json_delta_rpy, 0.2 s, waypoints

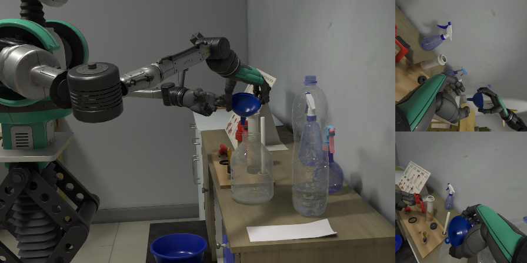R 548 -67 1125, 0 44 -90, 89 41 20, 74, tips 15 4 125, 21 92 125, 4 94 125, -13 91 122, -27 91 108. L 484 137 1112, 13 -98 17, -93 -6 35, 35, tips 15 -22 124, 24 -72 126, 6 -71 126, -10 -40 66, -21 -39 59. Base. Camera 363 -1371 1331, 5 98 -21, 100 -6 -5

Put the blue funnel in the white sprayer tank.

{"right": {"position": {"x": 6.6, "y": -0.6, "z": 1.7}, "rotation": {"roll": -10.0, "pitch": -0.5, "yaw": 0.8}, "grip": 0.61, "thumb": {"thumb_x": 1.0, "thumb_y": 13.0, "thumb_z": 0.0}, "index": {"index_x": -0.9, "index_y": -9.0, "index_z": 0.2}, "middle": {"middle_x": 0.0, "middle_y": -1.2, "middle_z": 0.0}, "ring": {"ring_x": 0.3, "ring_y": -2.2, "ring_z": 0.1}, "little": {"little_x": 0.1, "little_y": 0.8, "little_z": -0.5}}, "left": {"position": {"x": -0.1, "y": 0.1, "z": 0.0}, "thumb": {"thumb_x": 0.2, "thumb_y": -0.8, "thumb_z": 0.0}, "index": {"index_x": 0.5, "index_y": 0.5, "index_z": 0.0}, "middle": {"middle_x": 0.0, "middle_y": 0.5, "middle_z": -0.4}, "ring": {"ring_x": 0.0, "ring_y": 0.0, "ring_z": 0.1}, "little": {"little_x": 0.3, "little_y": 0.0, "little_z": 0.1}}}
